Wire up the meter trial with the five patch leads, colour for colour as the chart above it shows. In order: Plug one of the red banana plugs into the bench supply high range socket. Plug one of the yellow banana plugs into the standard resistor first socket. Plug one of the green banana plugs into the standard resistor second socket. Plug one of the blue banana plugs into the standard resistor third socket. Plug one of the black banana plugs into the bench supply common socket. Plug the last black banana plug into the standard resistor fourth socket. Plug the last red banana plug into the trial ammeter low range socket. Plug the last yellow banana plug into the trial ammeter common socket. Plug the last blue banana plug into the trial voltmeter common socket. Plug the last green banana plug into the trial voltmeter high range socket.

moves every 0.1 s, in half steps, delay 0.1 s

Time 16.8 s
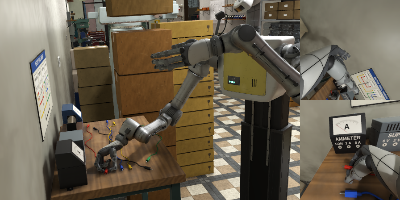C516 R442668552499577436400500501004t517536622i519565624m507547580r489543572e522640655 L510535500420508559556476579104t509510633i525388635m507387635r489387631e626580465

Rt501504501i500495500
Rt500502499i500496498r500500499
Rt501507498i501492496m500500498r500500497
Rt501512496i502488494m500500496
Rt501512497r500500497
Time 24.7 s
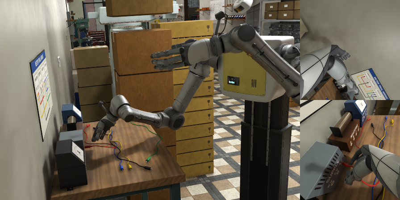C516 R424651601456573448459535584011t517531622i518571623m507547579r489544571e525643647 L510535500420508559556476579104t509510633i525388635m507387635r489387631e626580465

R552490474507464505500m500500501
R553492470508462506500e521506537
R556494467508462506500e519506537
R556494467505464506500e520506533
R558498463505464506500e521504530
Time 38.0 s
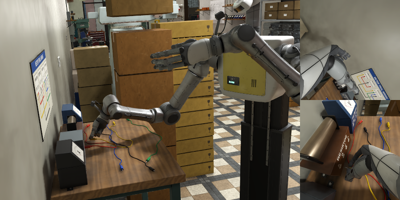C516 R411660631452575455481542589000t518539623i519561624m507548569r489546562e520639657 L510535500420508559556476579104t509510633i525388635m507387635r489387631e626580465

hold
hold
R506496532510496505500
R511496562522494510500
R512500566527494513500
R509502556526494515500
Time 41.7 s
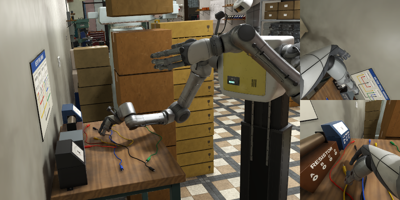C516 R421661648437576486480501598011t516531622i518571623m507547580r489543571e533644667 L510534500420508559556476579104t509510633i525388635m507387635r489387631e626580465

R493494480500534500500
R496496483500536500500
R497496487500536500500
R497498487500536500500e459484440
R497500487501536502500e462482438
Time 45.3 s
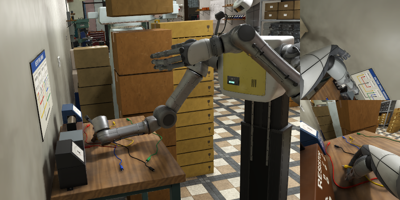C516 R415669649445577534552500585000t518539622i519562624m507547577r489544568e513633629 L510535500420508559556476579104t509510633i525388635m507387635r489387631e626580465

Rt500506498i501494497m500500497r500500497
Rt500505499i501495498m500500497r500500497
Rm500500497r500501497
R501494502m500500497r500501497
R501478502t501507498i501493497m500500497
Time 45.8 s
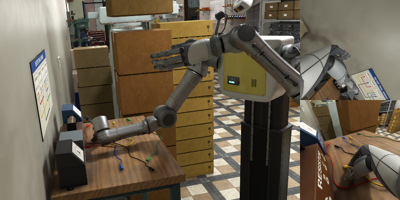C516 R415668649445577534552500585000t518539623i519563624m507547572r489545563e513633629 L510535500420508559556476579104t509510633i525388635m507387635r489387631e626580465

R507460502498498501500t501506498i501494497m500501498r500501498
R524452503494488502500m500501498
R539454503488478505500
R541460499485472507500t501507498i501493497r500501499
R533466492484470506500t501508497i502492496m500500499
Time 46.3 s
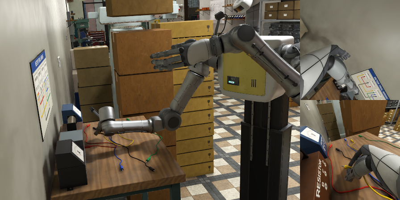C516 R421658648439577519539509592000t518539622i519563624m507548569r489546561e522641634 L510535500420508559556476579104t509510633i525388635m507387635r489387631e626580465

R524474488484470506500t501509497i502491496
R516482481484472503500t501510496i502490495
R509488477484472503500t501511496i501489495
R503492476484470503500t501511496m500501499
R496498474483470502500t501509497i501491496e510506515
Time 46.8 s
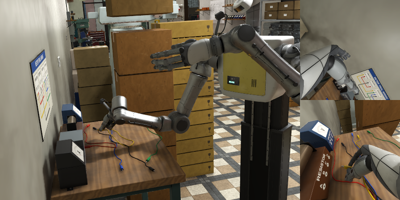C516 R424653641435575489512524596000t518539622i519562624m507548568r489546561e532646637 L510535500420508559556476579104t509510633i525388635m507387635r489387631e626580465

R488504474482472500500t500506498i501494497
R478508474482470500500
R469516476483470499500t501506498
R459526480485474497500t501508497i501493497
R454528484487480498500t501509497i502492497
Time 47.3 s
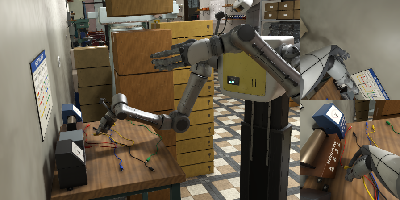C516 R417658633443572461487539591000t518540622i519562623m507549567r489546561e530645641 L510535500420508559556476579104t509510633i525388635m507387635r489387631e626580465

R472516492t501510496i502491496
R493504498t501511496i502490495
Rt501509496i501492496
Rt500506498i500495498
Rt500505498i500496498m500499501
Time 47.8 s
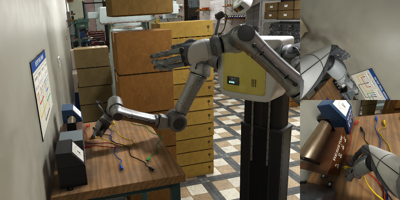C516 R413660632445571457484542589000t518540622i519562624m507549567r489546561e527644641 L510535500420508559556476579104t509510633i525388635m507387635r489387631e626580465

hold
Rm500499502r500500501
R500498500m500500501
R494498500498498501500
R490498498
R490498498
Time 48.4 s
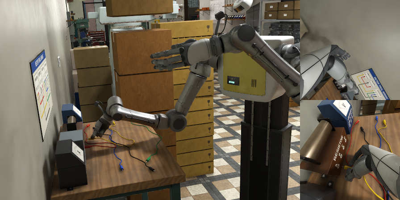C516 R412660631445571456483542589000t518540622i519562624m507548569r489546562e527644641 L510535500420508559556476579104t509510633i525388635m507387635r489387631e626580465

R492496499
R493496498
R493498498
R494498500
R494498500
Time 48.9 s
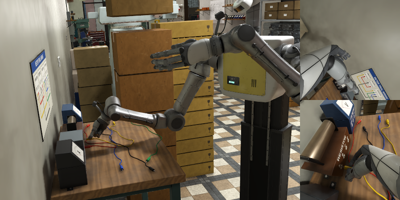C516 R409660631445571456483542589000t518540622i519562624m507548569r489546562e524642640 L510535500420508559556476579104t509510633i525388635m507387635r489387631e626580465

hold
hold
hold
hold
hold
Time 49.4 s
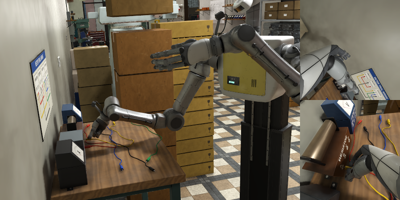C516 R409660631445571456483542589000t518540622i519562624m507548569r489546562e524642640 L510535500420508559556476579104t509510633i525388635m507387635r489387631e626580465

R499498498
R493498498t501508497i501493497
R490498498t501510496i502491496
R487498498t501510496m500500499r500500499
R486498496t501512495i502489495e484492503
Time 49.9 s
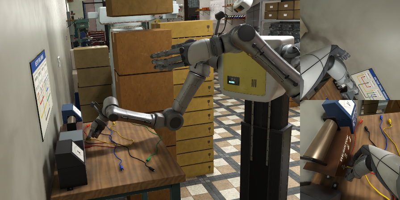C516 R407660630445571456483542589000t518540622i519562624m507548569r489546561e522641640 L510535500420508559556476579104t509510633i525388635m507387635r489387631e626580465

R487498498t502514494i502487494
Rt502516493i503485492
R497498500t502519491i503484491m500501500
Rt503521491i502482490
Rt502521490i499487492
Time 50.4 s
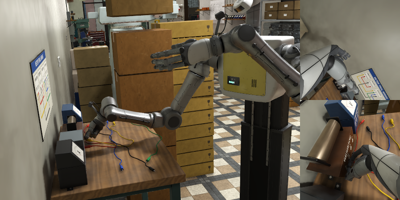C516 R405660629445571456483542589000t519543621i522553620m507549568r489546561e520640640 L510535500420508559556476579104t509510633i525388635m507387635r489387631e626580465

Rt502520491i501487492
Rt499498502i498504504m500498512r500497511
Rt499496502i498508504m500496510
R504500499t499493501i498511503m499499508
R504498499t499492500i498516503m499500502
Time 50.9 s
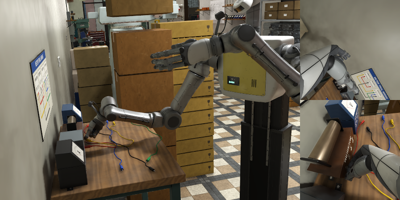C516 R404659630445571456483542589000t518538623i519561623m507546578r489543571e520640640 L510535500420508559556476579104t509510633i525388635m507387635r489387631e626580465

R503494500t499491500i497517502m500501502
R503490500i498512500
R506488500i499502500
R510488502503500500500i500497500
R525492505514498504500
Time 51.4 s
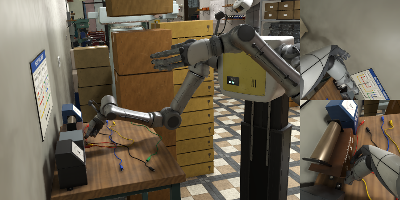C516 R405658630445571456483542589013t516531623i517573624m507547580r489543571e520640640 L510535500420508559556476579104t509510633i525388635m507387635r489387631e626580465

R543500507525496507500
R552504508532496509500i500499500
R550502509532496509500
R534502505519498507500
R514502501508500503500
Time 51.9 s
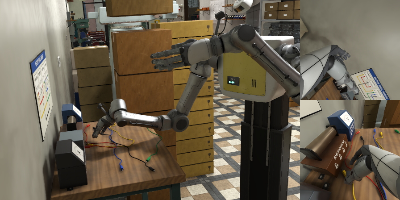C516 R416658633441576472478518596012t516531623i518571624m507547580r489543572e531646644 L510535500420508559556476579104t509510633i525388635m507387635r489387631e626580465

hold
hold
R497502497503512497500
R495506491507524496500
R494508487509530495500
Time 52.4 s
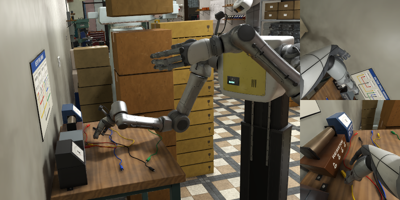C516 R415660632440577481487514598012t516531623i518571624m507547580r489543572e529645640 L510535500420508559556476579104t509510633i525388635m507387635r489387631e626580465

R492510488509530495500
R492508488509528495500
R492508488509528495500
R492508488508530493500
R492508491508530493500
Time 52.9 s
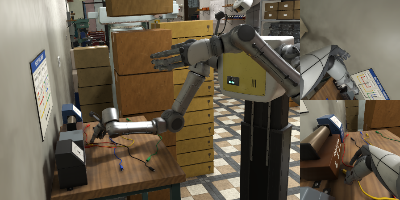C516 R413663629441581504515506599012t516531623i518571624m507547580r489543572e520639628 L510535500420508559556476579104t509510633i525388635m507387635r489387631e626580465

R491508489508530493500
R491510489506526492500
R493514492503516495500
R496520495
R499516498
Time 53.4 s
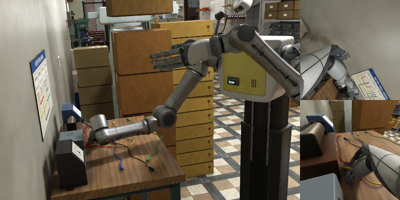C516 R411667627448583518533500594012t516531623i518571624m507547580r489543572e511630620 L510535500420508559556476579104t509510633i525388635m507387635r489387631e626580465

R502510499
R503504500
hold
Ri500499500
hold
Rt500502500i500498500
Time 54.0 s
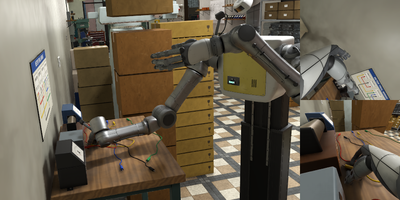C516 R410668627447583518533500594011t517531622i518570624m507547580r489543572e511630620 L510535500420508559556476579104t509510633i525388635m507387635r489387631e626580465

Rt501505500i501495500
Ri501495500
Rt501505500i501495500
Rt501505500i500495500
Ri500495500
Rt499500500i500499500
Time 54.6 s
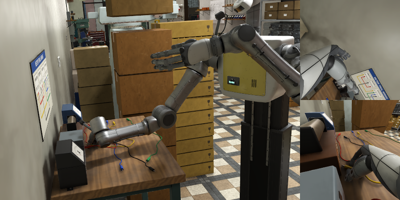C516 R411669627447583518533500594001t518538622i519564624m507547580r489543572e511630620 L510535500420508559556476579104t509510633i525388635m507387635r489387631e626580465

Rt500503499i500496498m500500499r500500499
Rt500508497i501493496m500500497r500500497
Rt501510496i502490495m500500496
Rt501510497r500500497
Rt501510497m500500497r500500497
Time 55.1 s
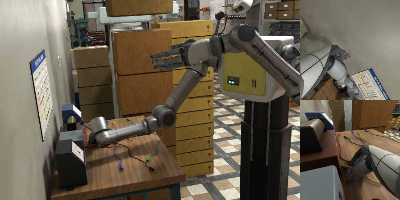C516 R411669627447583518533500594000t518539621i519562623m507547576r489543568e511630620 L510535500420508559556476579104t509510633i525388635m507387635r489387631e626580465

Rt500509497m500500497r500500497
Rt500509497m500500497r500500497
Rt500509497m500500497r500501497
R501496502t500509497m500500497r500501497
R501482502t500509497m500500497r500501497
R503466503498498501500t500508498i501492497m500500497
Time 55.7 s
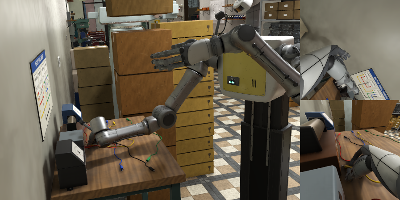C516 R411668627448583518533500594000t518539622i519562623m507547571r489544563e511630620 L510535500420508559556476579104t509510633i525388635m507387635r489387631e626580465

R515464511491488502500t500504499i500496499m500501498r500501498e518520524
R527472519483478504500t500503499i500497499r500502499
R528478523478474506500t500504499i501496498m500501500
R521482521477472504500t500504499i501496498
R513486515477472501500t500504499r500500501
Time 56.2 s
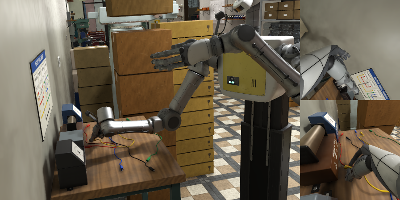C516 R415661630444583498517514598000t518539622i519563624m507548569r489547561e521639629 L510534500420508559556476579104t509510633i525388635m507387635r489387631e626580465

R506490513477472501500t500504498
R502494511476472500500
R496496511477472498500
R488500508477474498500t500505499i500495498
R483504504479476497500t500506499i501494498
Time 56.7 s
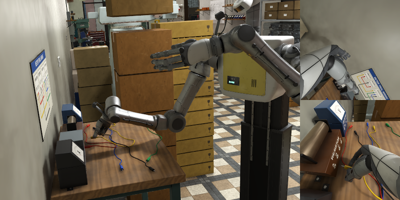C516 R415659632449579465491535593000t518539622i519563623m507548569r489546562e524642636 L510535500420508559556476579104t509510633i525388635m507387635r489387631e626580465

R487502500487484498500t500507498i501493497r500500499
Rt500508497i501492496m500501499
Rt500507498i501493497
Rt500504498i501496498
Rt500504499
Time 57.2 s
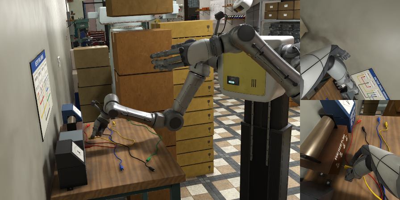C516 R413660631454576455483543589000t518539622i519562623m507549568r489546561e523642638 L510535500420508559556476579104t509510633i525388635m507387635r489387631e626580465

R497498500500496503500t500504498m500499501r500500501
R492498499500492506500t500504499
R492498499
R493498498498498501500
R492496497
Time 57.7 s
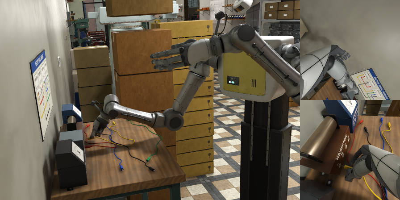C516 R411660631454575453479543588000t518539622i519562623m507548569r489546562e523641639 L510535500420508559556476579104t509510633i525388635m507387635r489387631e626580465

R493496498
R494498500
R494498500
Rt500505499m500500501
Rt500505498
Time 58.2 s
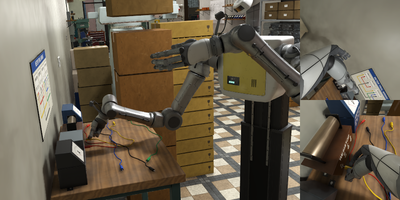C516 R409660630454575452479543588000t518539622i519562623m507548569r489546562e521640638 L510535500420508559556476579104t509510633i525388635m507387635r489387631e626580465

hold
hold
Rt500504499
Rt500507497i501493497
R501496502t500509496i501491496m500500499
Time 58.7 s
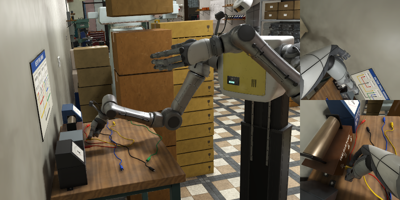C516 R409660630454575452479543588000t518539622i519562623m507548570r489546562e521640638 L510535500420508559556476579104t509510633i525388635m507387635r489387631e626580465

R500494503t500510496r500500499
R497494503t500510496e491496508
R494496500t500511496i502490496m500501499
R494500500t500510496i502491496
R494500500t500512495i502489495
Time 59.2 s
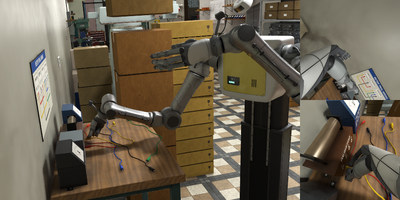C516 R408660631454575453479543588000t518540622i519562623m507549568r489546561e520640639 L510535500420508559556476579104t509510633i525388635m507387635r489387631e626580465

Rt500514494i502487493
Rt501517493i503485492
Rt501519492i503483491
Rt500513495i501488494m500500499r500500499
Rt501514494i498487493
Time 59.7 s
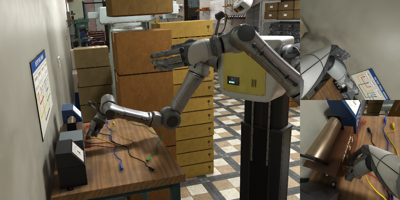C516 R407660631454575452479543588000t518540622i523561624m507549568r489546560e519640639 L510535500420508559556476579104t509510633i525388635m507387635r489387631e626580465

Rt501514493
Rt500510496i500491496
Rt501510496
Rt501510496
R503498500t501510496
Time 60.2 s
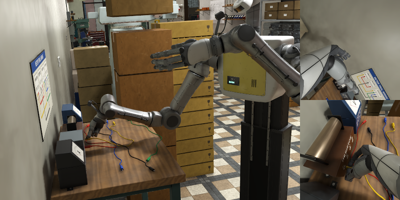C516 R407660631454575452479543588000t518540622i519561624m507549567r489546560e519639639 L510535500420508559556476579104t509510633i525388635m507387635r489387631e626580465

Rt501510496
Rt501510496
Rt501510496
R502500499t501510495i502491495
R500502497t501510495
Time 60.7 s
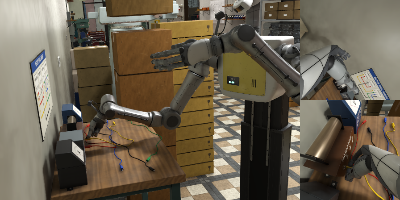C516 R407660630454575452479543588000t518539622i519561624m507549567r489546560e519639639 L510535500420508559556476579104t509510633i525388635m507387635r489387631e626580465

R497502497t501510496
R495500497t500511496
R492500497t501513495i502489495
R489500496t501516494i502487494
R490500498t501518492i502485492
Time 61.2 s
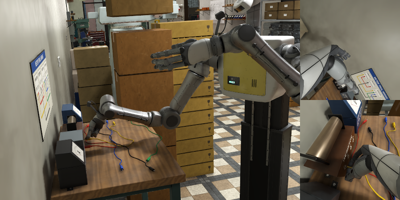C516 R405660630454575453479543588000t518539622i519561623m507549567r489546560e518639639 L510535500420508559556476579104t509510633i525388635m507387635r489387631e626580465

Rt502520491i503483491
R496500498t502522490i504482490
Rt502522489i504481489
Rt502520491i504483491
Rt501509496i502492496
R497500500t500499500i500500501
Ri500501500
R500498500t500499500
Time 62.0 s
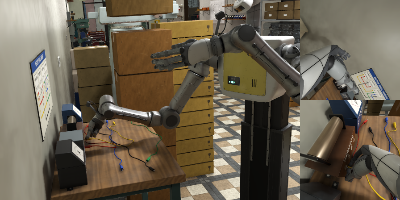C516 R405660630454575452479543588001t518538622i519562623m507549567r489546560e518638639 L510535500420508559556476579104t509510633i525388635m507387635r489387631e626580465

R503498500t500499500i500501500
R506498500t500498500i500502500
R510498502500502500500t499495500i499506500m500499502r500499502
R514500504502504499500t499493500i499509500m500499506r500499505
R515502503502504496500t499496500i499506500m500499506r500497507
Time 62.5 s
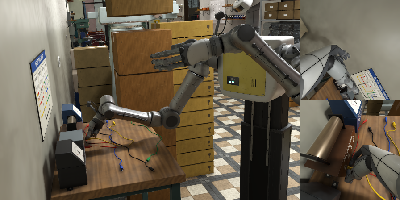C516 R406661630454575453481543588009t517533622i518568623m507548570r489545562e519639638 L510535500420508559556476579104t509510633i525388635m507387635r489387631e626580465

R517504501502504496500m500500506r500498507
R513502500502504499500m499500506r500499506
R506500500500502500500i500499500m499500506r500500504
Rm500499504
Rm500500502r500500501
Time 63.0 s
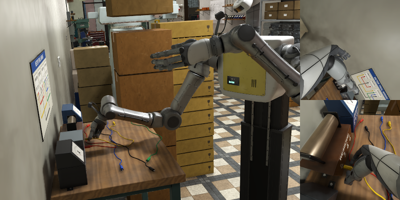C516 R409662630454577455483542589011t517531622i518570623m507547579r489543571e520640638 L510535500420508559556476579104t509510633i525388635m507387635r489387631e626580465

Rm500500501
Rt500504500i500496500
hold
Rt501504500i501495500
Rt501505500i501495500
Ri501495500
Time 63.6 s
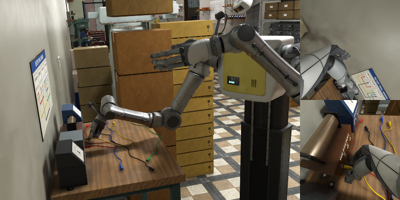C516 R409662630454577455483542589004t517536622i519565624m507547580r489543571e520640638 L510535500420508559556476579104t509510633i525388635m507387635r489387631e626580465

Rt500499500i500495500
Ri500495500
Rt501507498i501495497
Rt502517495i502488493m500500497r500500497
Rt503524490i504482488
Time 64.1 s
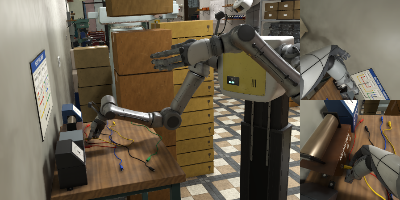C516 R408662630454577455483542589000t518538622i519561623m507547578r489544569e520640638 L510535500420508559556476579104t509510633i525388635m507387635r489387631e626580465

Rt502522491m500500496r500500497
Rt502522491i504481489m500500497r500500497
Rt502521491m500500497r500500497
Rt502521491m500500497r500500497
Rt502521491m500500497r500501497
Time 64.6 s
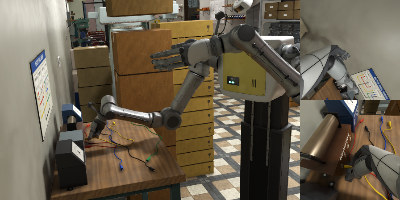C516 R408662630454577455483542589000t518539622i519561623m507547574r489544565e520640638 L510535500420508559556476579104t509510633i525388635m507387635r489387631e626580465

R503494500t502521491m500500497r500501497
R503492500t502521491m500500497r500501497
R499492498t502521491m500500497r500501498
R494494500t502521491m500501497r500501498
R493496498t502521491r500501499
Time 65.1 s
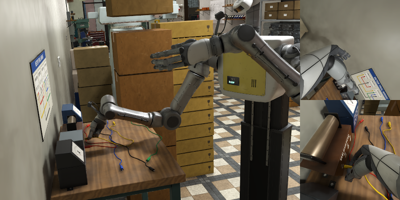C516 R408661630454577455484542589000t518539622i519561623m507547569r489545561e519639637 L510535500420508559556476579104t509510633i525388635m507387635r489387631e626580465

R489498496t502521491m500501499r500501499
R488500495t502521491
R486500496t502521491
R490498498t502521491
Rt502521492
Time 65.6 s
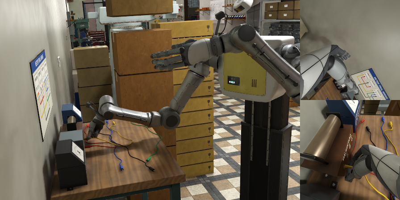C516 R407661630454577455484542589000t518539621i519561623m507548568r489546560e518638637 L510535500420508559556476579104t509510633i525388635m507387635r489387631e626580465

Rt502521492
Rt502521492
Rt502519492i504482490
Rt501509497i502492496
R496498498t500499500i500499500
R497498500i500501500
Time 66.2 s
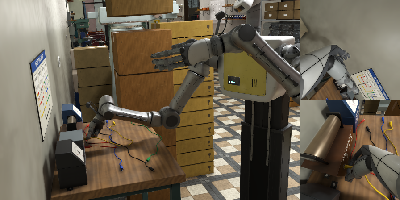C516 R406661630454577455484542589001t518538622i519562623m507548568r489546560e518638637 L510535500420508559556476579104t509510633i525388635m507387635r489387631e626580465

R500498500
R504498502t500500499i500501500
R507498502t500499500i500501500
R511486504t499495500i499506500m500499502r500499502
R515468503t499494501i499506500m500499506r500499505
